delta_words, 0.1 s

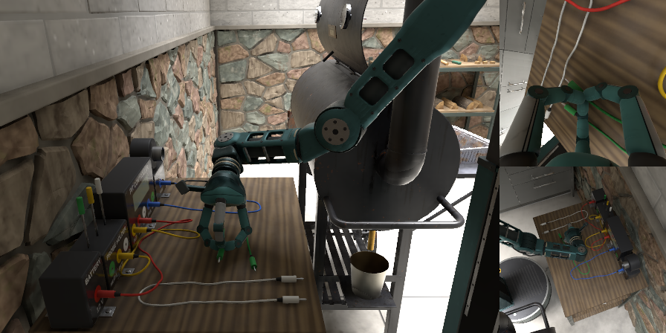R -64 446 664, -4 82 -57, 7 57 82, 0, tips 0 -5 133, 9 5 137, -9 5 137. Base. Camera 1354, -1 37 93, 100 2 0

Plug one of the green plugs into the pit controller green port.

R left 15 up 28 away 28 tipnear 5 cw 15 open 8t500511492i478487478m523487478 B500500500
